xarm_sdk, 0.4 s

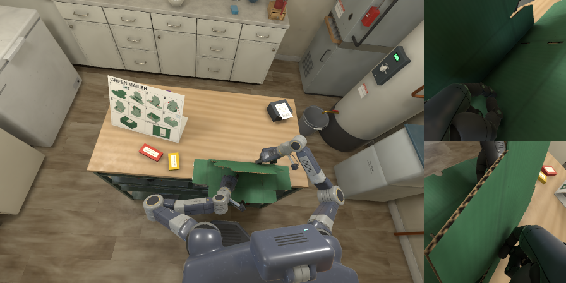R 490 -120 942, 1 -10 -99, -13 99 -10, 28, tips 16 17 107, 16 77 108, 6 43 74, -10 40 66, -21 39 59. L 378 63 873, 22 -10 -97, -90 37 -24, 0, tips 33 -78 94, 29 -111 121, 5 -40 64, -10 -37 59, -22 -38 54. Base. Camera 75 250 1972, 45 -6 -89, 4 -100 9
right.set_servo_cartesian([489.9, -120.0, 941.5, -174.0, -0.1, -172.6])
right.set_gripper_position(249)
right.move_thumb(16.1, 16.8, 106.6)
right.move_index(16.0, 76.6, 107.8)
right.move_middle(6.1, 43.4, 74.2)
right.move_ring(-10.1, 40.0, 66.0)
right.move_little(-21.3, 39.3, 59.4)
left.set_servo_cartesian([377.8, 62.5, 873.4, -166.1, -0.7, -112.8])
left.set_gripper_position(0)
left.move_thumb(33.1, -78.1, 94.3)
left.move_index(28.9, -110.6, 120.9)
left.move_middle(5.4, -40.3, 64.3)
left.move_ring(-9.7, -37.4, 58.9)
left.move_little(-22.2, -37.7, 54.1)
base.move(0.0, 0.0, 0.0)

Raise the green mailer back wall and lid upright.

right.set_servo_cartesian([483.9, -86.0, 927.1, -170.4, -0.1, -175.1])
right.set_gripper_position(254)
right.move_thumb(15.9, 17.1, 106.4)
right.move_index(15.1, 77.5, 108.2)
right.move_middle(6.0, 43.4, 74.4)
right.move_ring(-10.1, 40.1, 65.9)
right.move_little(-21.0, 39.3, 59.5)
left.set_servo_cartesian([374.5, 64.8, 859.5, -169.9, 0.2, -113.0])
left.move_thumb(33.5, -77.9, 94.2)
left.move_index(26.9, -83.7, 126.9)
left.move_middle(5.4, -40.3, 64.2)
left.move_ring(-9.5, -37.6, 59.6)
left.move_little(-22.1, -37.8, 54.0)
base.move(-0.1, 0.0, 0.0)
